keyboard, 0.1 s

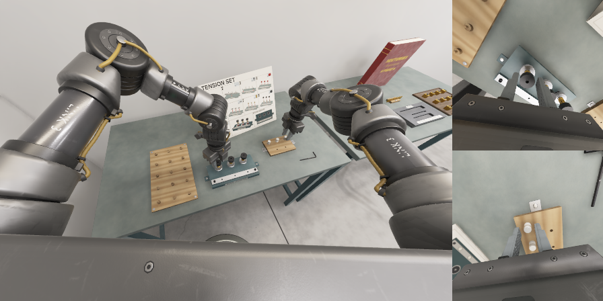R 324 611 541, 0 100 0, 30 0 -95, 29. L -35 574 351, 0 100 0, 70 0 71, 37. Base. Camera 652, 0 81 59, 100 0 0

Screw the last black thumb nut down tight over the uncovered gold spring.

R> f3 L> q13
